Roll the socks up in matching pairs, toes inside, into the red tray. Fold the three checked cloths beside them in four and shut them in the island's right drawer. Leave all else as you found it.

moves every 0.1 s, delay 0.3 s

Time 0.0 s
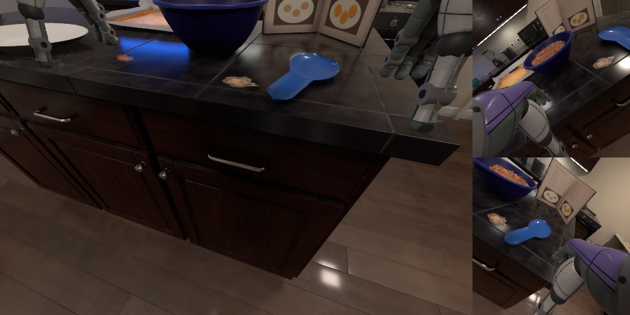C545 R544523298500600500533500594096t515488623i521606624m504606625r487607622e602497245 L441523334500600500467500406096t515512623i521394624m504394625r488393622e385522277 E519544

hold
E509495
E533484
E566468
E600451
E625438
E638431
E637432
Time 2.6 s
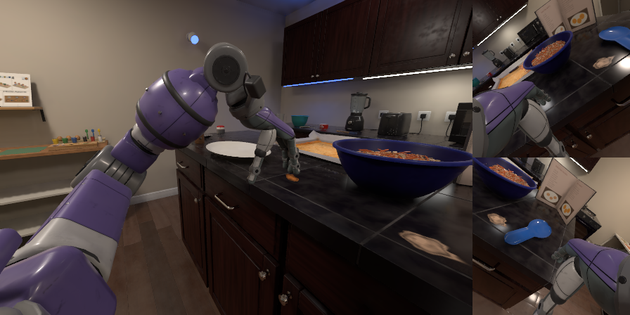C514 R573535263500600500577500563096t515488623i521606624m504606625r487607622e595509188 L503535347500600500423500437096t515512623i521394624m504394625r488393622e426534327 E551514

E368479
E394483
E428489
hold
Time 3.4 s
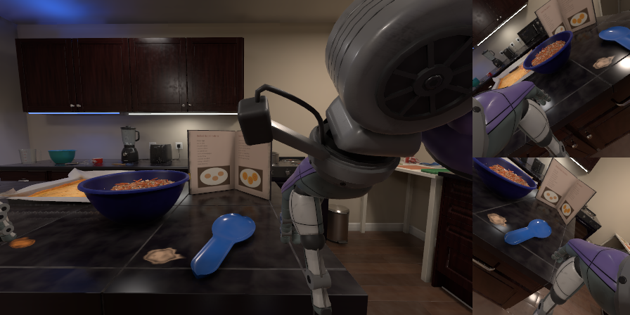C506 R519538306500600500501500600096t515488623i521606624m504606625r487607622e591512275 L410538306500600500499500400096t515512623i521394624m504394625r488393622e376537235 E500506

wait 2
E493501
E474504
E444508
E410513
E380518
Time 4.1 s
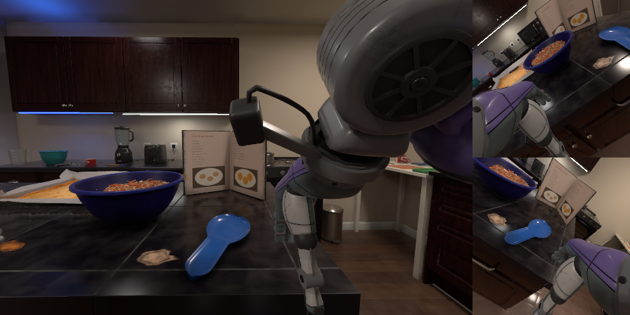C506 R517538307500600500498500600096t515488623i521606624m504606625r487607622e590512278 L407538303500600500503500400096t515512623i521394624m504394625r488393622e376537231 E498506

E359522
E346524
E344524
E355522
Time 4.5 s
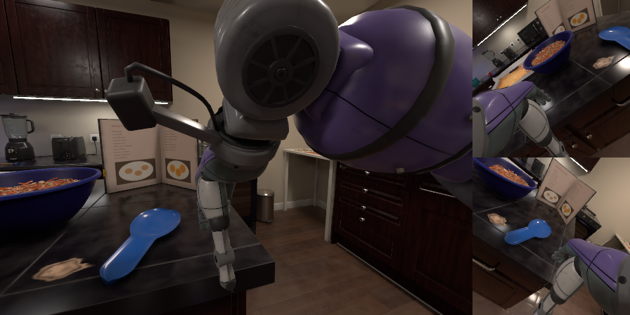C510 R482536306500600500456500590096t515488623i521606624m504606625r487607622e560510310 L384536257500600500544500410096t515512623i521394624m504394625r488393622e386535178 E474510

E375519
E403515
E439510
hold
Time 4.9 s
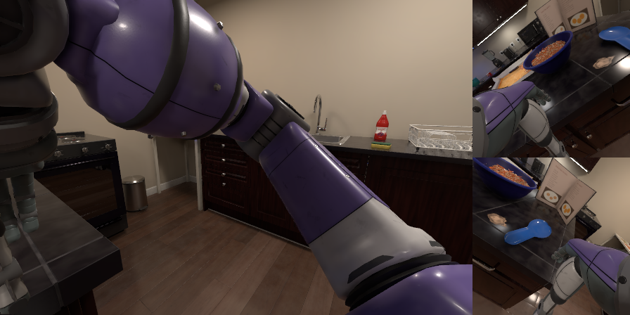C516 R439534280500600500411500546096t515488623i521606624m504606625r487607622e500508330 L389534183500600500589500454096t515512623i521394624m504394625r488393622e437533120 E438515

hold
hold
hold
hold
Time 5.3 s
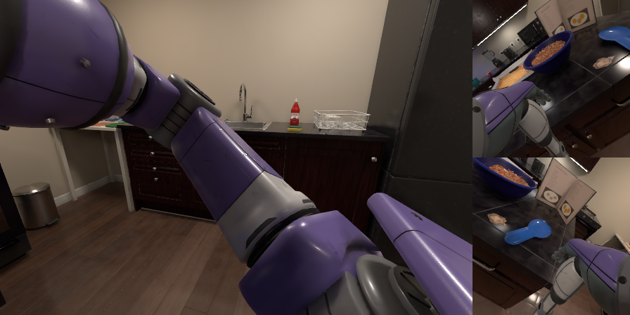C518 R429533266500600500404500527096t515488623i521606624m504606625r487607622e479507327 L401533160500600500596500473096t515512623i521394624m504394625r488393622e461532109 E426517

hold
E501499
E509499
E528497
E555495
E584491
E611489
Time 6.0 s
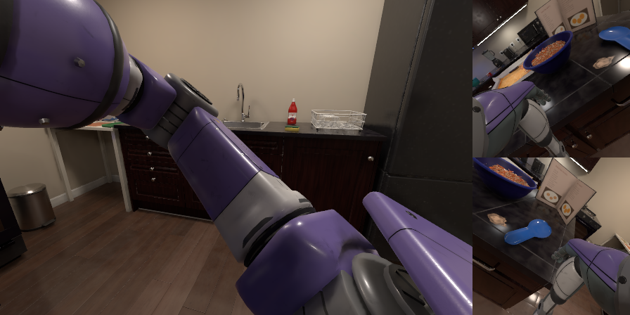C517 R430533267500600500404500528096t515488623i521606624m504606625r487607622e480507328 L400533162500600500596500472096t515512623i521394624m504394625r488393622e459532109 E426517

E636486
E654484
E667483
E675482
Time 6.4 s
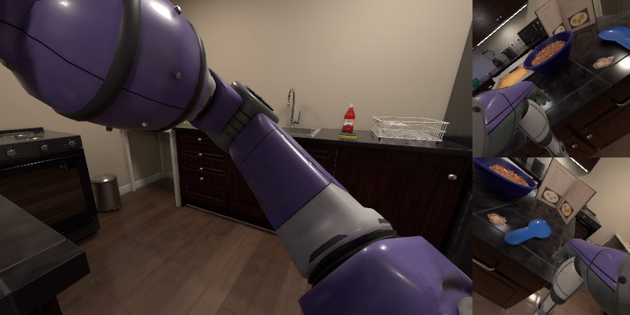C515 R448534289500600500420500560096t515488623i521606624m504606625r487607622e516508328 L384534201500600500580500440096t515512623i521394624m504394625r488393622e421533131 E447515

E677482
E671483
E658484
E640486
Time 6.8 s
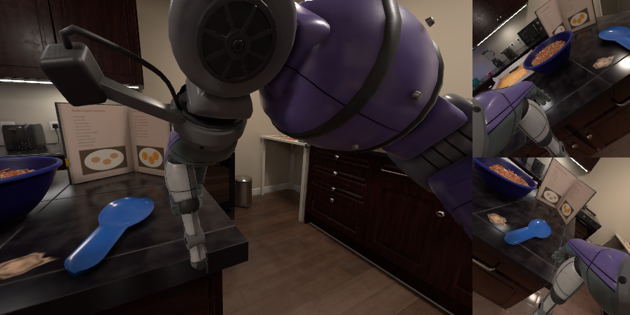C511 R500536308500600500477500597096t515488623i521606624m504606625r487607622e578510295 L394536282500600500523500403096t515512623i521394624m504394625r488393622e378535205 E487511

E617488
E590491
E559494
hold
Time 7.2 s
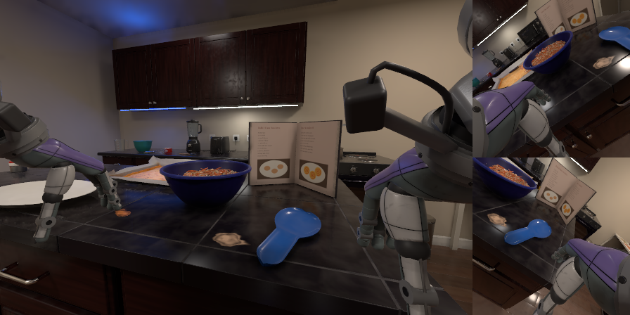C507 R550537291500600500542500591096t515488623i521606624m504606625r487607622e603511233 L451537337500600500458500409096t515512623i521394624m504394625r488393622e390536286 E525507

hold
hold
hold
hold
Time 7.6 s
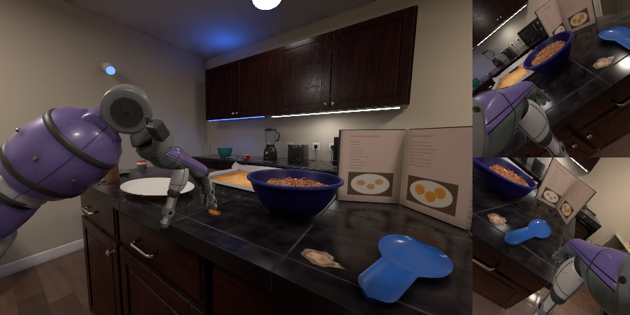C506 R565538277500600500564500577096t515488623i521606624m504606625r487607622e601512207 L480538346500600500436500423096t515512623i521394624m504394625r488393622e409537312 E540506

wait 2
E508501
E532503
E566505
E597507
E617508
